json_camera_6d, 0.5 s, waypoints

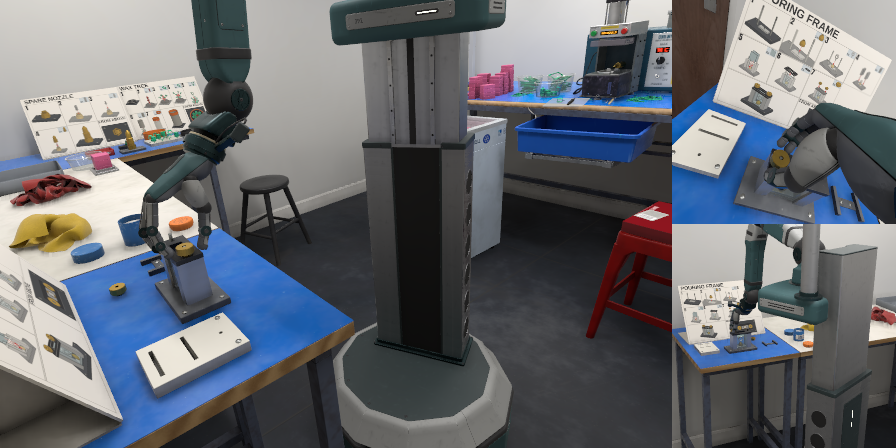R -228 32 639, 19 97 13, -91 22 -35, 34, tips 15 22 124, 19 71 126, 4 71 125. Base. Camera 1164, -10 -91 -39
{"arm": {"position": [-0.228, 0.032, 0.639], "rotation": [0.368, 0.051, -0.929, -0.911, 0.220, -0.348], "gripper": 0.034, "thumb": [0.015, 0.022, 0.124], "index": [0.019, 0.071, 0.126], "middle": [0.004, 0.071, 0.125]}, "base": [0.000, 0.000, 0.000]}

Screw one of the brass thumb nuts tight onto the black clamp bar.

{"arm": {"position": [-0.230, 0.031, 0.642], "rotation": [0.547, 0.142, -0.825, -0.824, 0.268, -0.500], "gripper": 0.032, "thumb": [0.015, 0.023, 0.124], "index": [0.021, 0.070, 0.125], "middle": [0.004, 0.070, 0.125]}, "base": [0.000, 0.000, 0.000]}
